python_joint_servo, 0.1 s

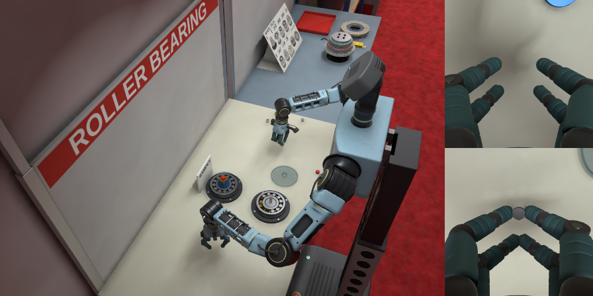R joints 14 54 -36 102 51 -82 -49, 405 -315 76, 0 0 -100, 17 99 0, 10, tips 19 -13 130, 19 13 130, -19 6 128, -19 -5 128. L joints 24 43 -32 86 48 -87 49, 470 330 84, 0 0 -100, -87 -49 0, 37, tips 18 27 131, 19 -27 131, -19 -26 131, -19 26 131. Torso joints 882. Base. Camera 49 1047 1499, 31 -62 -72, -92 -40 -5
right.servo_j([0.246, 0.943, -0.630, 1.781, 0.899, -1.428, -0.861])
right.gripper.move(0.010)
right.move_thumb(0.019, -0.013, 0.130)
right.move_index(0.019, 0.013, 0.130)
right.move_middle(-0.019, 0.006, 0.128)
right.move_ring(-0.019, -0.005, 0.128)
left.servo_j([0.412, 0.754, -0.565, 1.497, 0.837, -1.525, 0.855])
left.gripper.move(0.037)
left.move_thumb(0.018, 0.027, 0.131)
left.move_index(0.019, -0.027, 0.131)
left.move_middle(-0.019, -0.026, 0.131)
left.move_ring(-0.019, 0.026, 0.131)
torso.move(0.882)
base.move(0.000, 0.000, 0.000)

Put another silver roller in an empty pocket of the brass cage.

right.servo_j([0.310, 0.799, -0.718, 1.824, 0.799, -1.519, -0.752])
right.gripper.move(0.000)
right.move_thumb(0.019, 0.001, 0.124)
right.move_index(0.019, -0.008, 0.120)
right.move_middle(-0.019, -0.007, 0.120)
right.move_ring(-0.019, 0.007, 0.120)
